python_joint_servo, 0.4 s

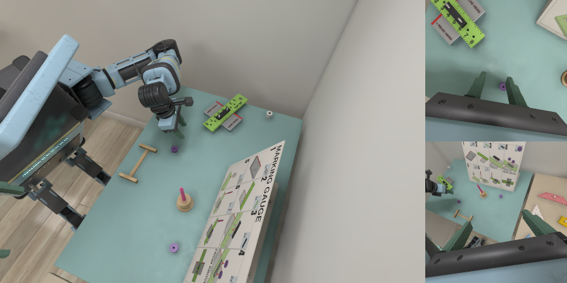R joints 145 39 -47 106 -76 103 34, 433 -145 381, 46 45 -77, 69 -72 0, 110. L joints 129 69 -74 129 -94 109 84, 434 349 103, 23 22 -95, 47 -88 -9, 44. Torso joints 310. Base. Camera 831 -50 862, -30 46 -84, 84 55 0
right.servo_j([2.532, 0.685, -0.819, 1.858, -1.320, 1.795, 0.594])
right.gripper.move(0.110)
left.servo_j([2.246, 1.203, -1.297, 2.257, -1.637, 1.903, 1.469])
left.gripper.move(0.044)
torso.move(0.310)
base.move(0.000, 0.000, 0.000)

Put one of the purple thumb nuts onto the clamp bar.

right.servo_j([2.533, 0.685, -0.819, 1.857, -1.320, 1.795, 0.594])
left.servo_j([2.187, 1.153, -1.319, 2.180, -1.411, 1.797, 1.319])
